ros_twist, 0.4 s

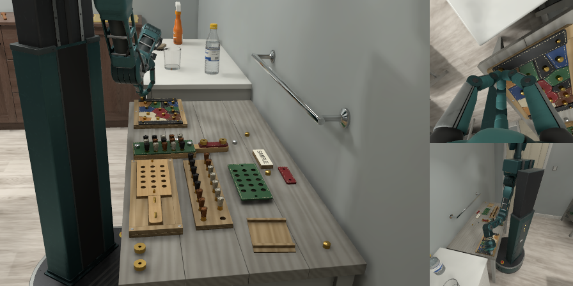R -117 385 52, 0 0 -100, 91 -41 0, 0, tips 0 -6 153, 7 4 153, -7 4 153. Base. Camera 821 -853 576, -40 81 -43, 89 46 5

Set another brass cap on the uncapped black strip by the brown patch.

twist: {linear: {x: 0.093, y: -0.010, z: 0.071}, angular: {x: -0.01, y: 0.01, z: -0.30}}
gripper: {position: 0.034}
thumb: {thumb_x: 0.000, thumb_y: -0.067, thumb_z: 0.007}
index: {index_x: 0.061, index_y: 0.035, index_z: 0.014}
middle: {middle_x: -0.063, middle_y: 0.038, middle_z: 0.014}
cmd_vel: {linear: {x: 0.000, y: 0.000}, angular: {z: 0.000}}
